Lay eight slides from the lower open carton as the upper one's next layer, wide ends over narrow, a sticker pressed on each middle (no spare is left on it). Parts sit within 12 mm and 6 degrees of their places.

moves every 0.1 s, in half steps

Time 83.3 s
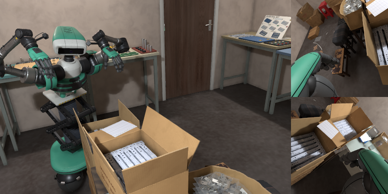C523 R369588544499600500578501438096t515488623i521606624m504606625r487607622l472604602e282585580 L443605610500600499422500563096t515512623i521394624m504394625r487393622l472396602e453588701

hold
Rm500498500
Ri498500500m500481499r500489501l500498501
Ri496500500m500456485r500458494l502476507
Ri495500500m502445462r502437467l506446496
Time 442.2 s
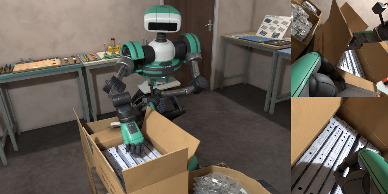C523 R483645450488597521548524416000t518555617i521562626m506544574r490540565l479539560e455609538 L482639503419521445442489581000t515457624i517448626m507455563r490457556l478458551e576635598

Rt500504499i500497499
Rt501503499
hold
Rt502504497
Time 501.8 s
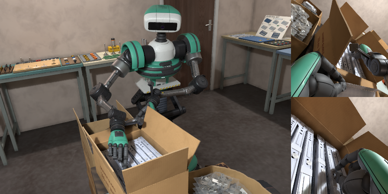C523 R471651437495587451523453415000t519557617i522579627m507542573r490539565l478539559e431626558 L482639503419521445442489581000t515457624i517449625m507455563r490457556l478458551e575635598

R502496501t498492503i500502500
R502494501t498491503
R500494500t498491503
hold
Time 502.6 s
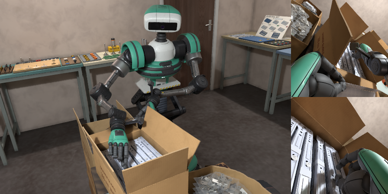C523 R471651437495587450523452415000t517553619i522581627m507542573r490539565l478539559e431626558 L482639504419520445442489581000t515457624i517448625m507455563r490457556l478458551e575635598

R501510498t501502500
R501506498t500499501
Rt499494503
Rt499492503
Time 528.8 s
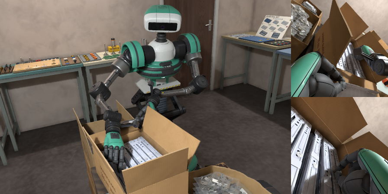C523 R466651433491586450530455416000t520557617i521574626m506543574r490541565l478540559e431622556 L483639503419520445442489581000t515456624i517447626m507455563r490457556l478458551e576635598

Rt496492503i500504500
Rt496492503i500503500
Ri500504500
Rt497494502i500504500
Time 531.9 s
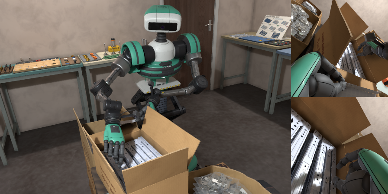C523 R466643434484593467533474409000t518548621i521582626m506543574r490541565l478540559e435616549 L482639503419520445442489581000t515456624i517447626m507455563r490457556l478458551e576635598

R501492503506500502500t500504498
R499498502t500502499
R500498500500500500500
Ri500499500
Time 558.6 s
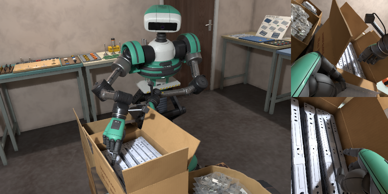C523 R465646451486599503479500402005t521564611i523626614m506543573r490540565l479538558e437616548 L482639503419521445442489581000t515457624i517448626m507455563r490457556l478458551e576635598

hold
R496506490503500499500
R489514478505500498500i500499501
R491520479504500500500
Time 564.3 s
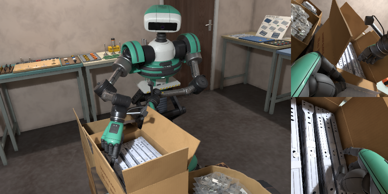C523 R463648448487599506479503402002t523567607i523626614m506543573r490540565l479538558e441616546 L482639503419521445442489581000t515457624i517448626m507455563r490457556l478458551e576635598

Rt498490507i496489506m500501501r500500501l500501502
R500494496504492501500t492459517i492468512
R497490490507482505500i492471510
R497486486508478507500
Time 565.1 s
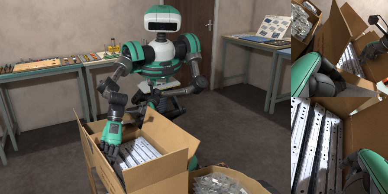C523 R462644444476596511503512401030t515519625i515584626m506544574r490540566l479539560e446611542 L482639503419521445442489581000t515457624i517448626m507455563r490457556l478458551e576635598

R497490486507476509500t500506500i500490500
R497492486504476510500t500503500i500488500 Lt504476489
R497494486504478510500t500503500i500488500
R496496488504478510500t500502499i500497499
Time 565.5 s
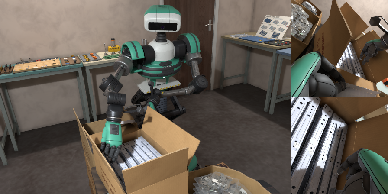C523 R460643440467594510519517403018t515524625i515570626m506544574r490540566l479539560e450607539 L482639503419521445442489581000t515457624i517448626m507455563r490457556l478458551e575635598

R496496488504478510500t501509498i501495498m500500498r500500498l500500498
R496498488503478510500t500502500i500498500m500500501r500500499l500500499
R496498488503478510500t500501500i500495500m499500500
R496500488502478512500t500503499i500493499m500500498r500501498l500500499
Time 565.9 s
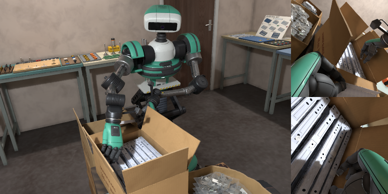C523 R459642438458591507533522408012t515528624i515567625m506544574r490540565l479539559e454604537 L482639503419521445442489581000t515457624i517448626m507455563r490457556l478458551e575635598

R498498488502478512500t500498500i499500500m500500501r500500501l500500501
R497500492501486507500i500502501m500500501
hold
R500500500
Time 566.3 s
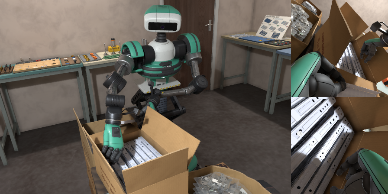C523 R459642436454589504539524411014t515526624i515568626m506543574r490540566l478539560e456602536 L482639503419521445442489581000t515457624i517448626m507455563r490457556l478458551e576635598

hold
hold
R501502498t500503501i500495500
R501506496t500504501i500494500
R504506495t500505500i500494499
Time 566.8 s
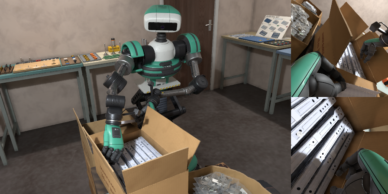C523 R459643436454589504539524411011t515528625i516564626m506543574r490540566l478539560e457602536 L482639503419521445442489581000t515457624i517448626m507455563r490457556l478458551e576635598

R503506497t500506500i500494500
R501504496t500506500i500495500
R501506496i500495500
Rt500505500i501494500
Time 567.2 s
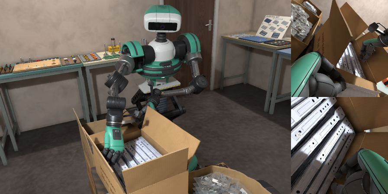C523 R459644435454589504539524411001t515535625i516558626m506543574r490540566l478539560e459602536 L482639503419521445442489581000t515457624i517448626m507455563r490457556l478458551e576635598

Rt500506500i501494500
Rt500506500i501494500
Rt500506499
Rt500505498i501494498r500500499l500500499
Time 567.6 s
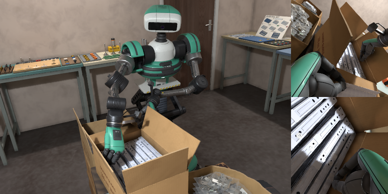C523 R459644434454589504539524411000t515540625i517552626m506543574r490540566l478539560e459602535 L482639503419521445442489581000t515457624i517448626m507455563r490457556l478458551e576635598

Rt500505498m500500497r500500498l501500498
Rt500502500i499500500r500500497l501500497
Ri500501500m500500498r500500499l500500499
Rt501503500m500500501
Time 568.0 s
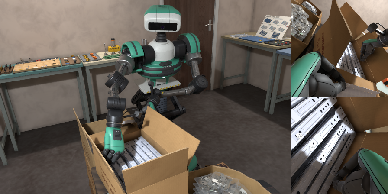C523 R459644434454589504539524411000t514541625i517551626m506544571r490540563l479539557e459602536 L482639503419521445442489581000t515457624i517448626m507455563r490457556l478458551e576635598

Rt502507498i501495498m500500501
Rm500500499r500501499l501501499
Rm500500497r500501498l501501498
Rt501506498
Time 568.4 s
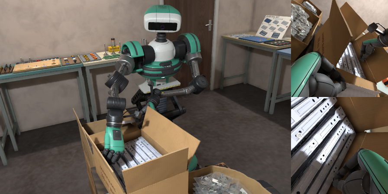C523 R459644434454589504539524411000t514542625i517552626m506544571r490541563l479540557e459602536 L482639503419521445442489581000t515457624i517448626m507455563r490457556l478458551e576635598

Rm500500498r500500498
Rl500500499
Rm500500499
hold
hold
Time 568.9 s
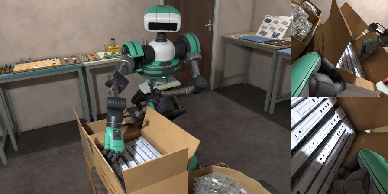C523 R459644435454589504539524411000t514542625i517552626m506544569r490541561l479540555e459602536 L482639503419521445442489581000t515457624i517448626m507455563r490457556l478458551e576635598

R501500509498508495500
R501500520494518489500
R500498526490522487500
R500498526490524487500
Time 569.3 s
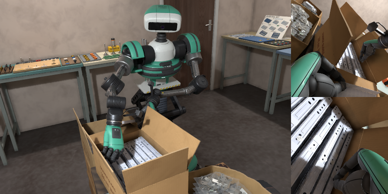C523 R460645438460592504531518407000t514542625i517552626m506544568r490541561l479540555e452607538 L482639503419521445442489581000t515457624i517448626m507455563r490457556l478458551e576635598

R502500527490524487500
R501500529490524487500
R501500529490524487500e456514523
R502500527490526487500
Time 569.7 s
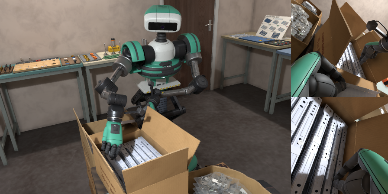C523 R461645443468595503518509402000t514542625i517552626m506544568r490541561l479540555e442612544 L482639503419521445442489581000t515457624i517448626m507455563r490457556l478458551e576635598

R502500527487526488500
R502500527487524490500
R500500526489524491500
R501500524490522494500
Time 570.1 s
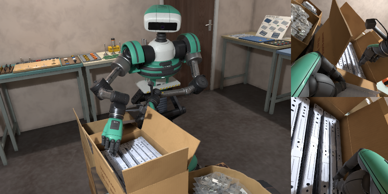C523 R462645449477597498498498400000t514542625i517552626m506544568r490541561l479540555e435615549 L482639503419521445442489581000t515457624i517448626m507455563r490457556l478458551e576635598

R502500516493514495500
hold
hold
hold
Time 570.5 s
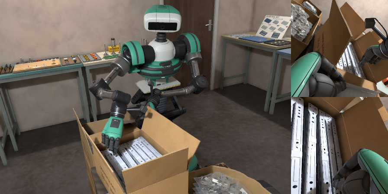C523 R462645451479598497491495401000t514542625i517552626m506544568r490541561l479540555e433615550 L482639503419521445442489581000t515457624i517448626m507455563r490457556l478458551e576635598

Ri500501500
hold
Ri500503501
Ri500503501
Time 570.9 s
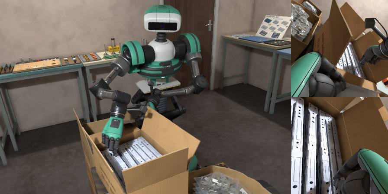C523 R462645451479598497491495400000t514544624i516556626m506544568r490541561l479540555e433615550 L482639503419521445442489581000t515457624i517448626m507455563r490457556l478458551e575635598

Ri500503501
Ri500502500
hold
Ri501501500
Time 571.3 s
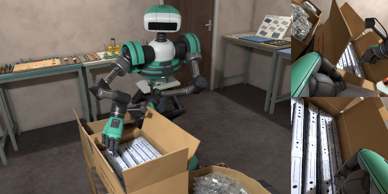C523 R462645451479598497492495400000t515546623i516559627m506544568r490541561l479540555e433615550 L482639503419521445442489581000t515457624i517448626m507455563r490457556l478458551e575635598

Ri500503501
hold
Ri501503501
Ri501501500
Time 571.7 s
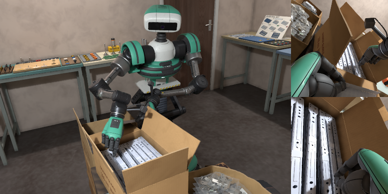C523 R462645451479598497492495400000t515548623i517562628m506544568r490541561l479540555e433615550 L482639503419521445442489581000t515457624i517448626m507455563r490457556l478458551e575635598

hold
Ri501501500
Ri500503500
Ri500503500
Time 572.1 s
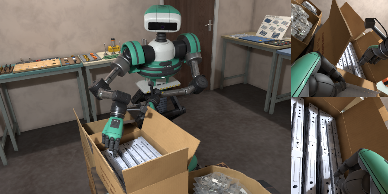C523 R462645451479598497492495400000t515548623i518562628m506544568r490541561l479540555e433615550 L482639503419521445442489581000t515457624i517448626m507455563r490457556l478458551e575635598

Ri501503500
hold
Ri501503500
hold
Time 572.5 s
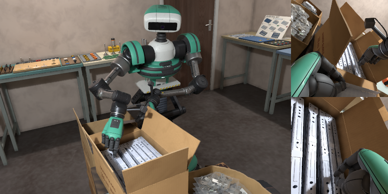C523 R462645451479598497492495400000t515548623i519564628m506544568r490541561l479540555e433615550 L482639503419521445442489581000t515457624i517448626m507455563r490457556l478458551e575635598

hold
Ri501503500
Ri501501500
hold
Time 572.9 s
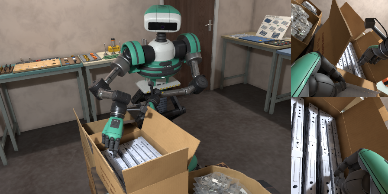C523 R462645451479598497492495400000t515548622i520565627m506544568r490541561l479540555e433615550 L482639503419521445442489581000t515457624i517448626m507455563r490457556l478458551e575635598

Ri500503500
hold
hold
Ri500503501
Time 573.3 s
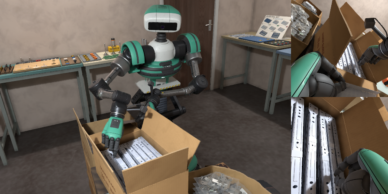C523 R462645451479598497492495400000t515548622i520566627m506544568r490541561l479540555e433615550 L482639503419521445442489581000t515457624i517448626m507455563r490457556l478458551e575635598

hold
Ri500503501
hold
Ri500503500
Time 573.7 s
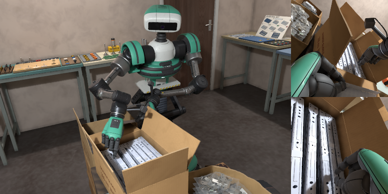C523 R462645451479598497492495400000t515548623i520569628m506544568r490541561l479540555e433615550 L482639503419521445442489581000t515457624i517448626m507455563r490457556l478458551e575635598

Ri500503500
hold
Ri500503500
Ri500503500
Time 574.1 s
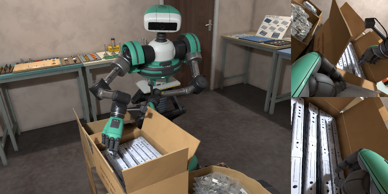C523 R462645451479598497492495400000t515548623i520573628m506544568r490541561l479540555e433615550 L482639503419521445442489581000t515457624i517448626m507455563r490457556l478458551e575635598

R499500497501496503500t500485502i496488498m500500506r500500505l500499504
R498498488507488505500t500479502i495493498
R497498480510480508500t500481501l500499504
R497496475511476509500i499502499
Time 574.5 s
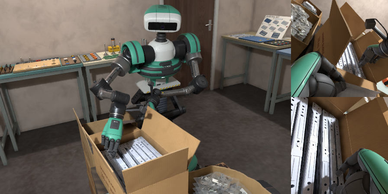C523 R461645449476597499500499400009t515530625i515566626m506543574r490541566l479539559e435614548 L482639503419521445442489581000t515457624i517448626m507455563r490457556l478458551e575635598

R497496475511474509500
R496496477511474511500
R498498478510476513500
R498498478508476512500
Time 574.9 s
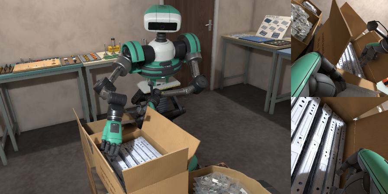C523 R460645444468595503518509402014t515527624i515567626m506544574r490541566l478539560e442612544 L482639503419521445442489581000t515457624i517448626m507455563r490457556l478458551e575635598

R496496477508476512500
R496496477507476514500
R498498478507476514500
R498498478506478513500
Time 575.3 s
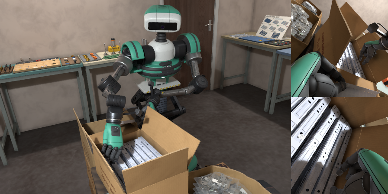C523 R459644439458591502533517407014t515527624i515567626m506544574r490541566l478539560e449608540 L482639503419521445442489581000t515457624i517448626m507455563r490457556l478458551e575635598

R499498482504482510500
R499498491501490507500
hold
hold
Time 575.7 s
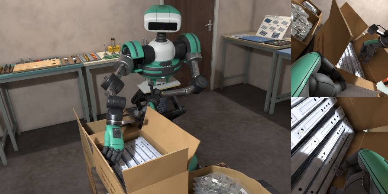C523 R459644436453589500540521411014t515527624i515567626m506544574r490541566l478539560e453605538 L482639503419521445442489581000t515457624i517448626m507455563r490457556l478458551e575635598

hold
Rt499496500i501500499
Rt499491500i502495499
Rt499491500
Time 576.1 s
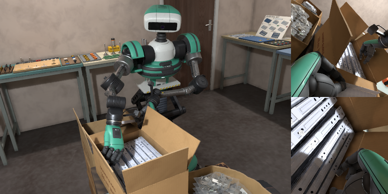C523 R459644436453589500540521411017t514523624i517566625m506544574r490541566l478539560e453605538 L482639503419521445442489581000t515457624i517448626m507455563r490457556l478458551e575635598

Rt499491500i502495499
Rt499494500i501495499
Ri501495499
Ri501495498
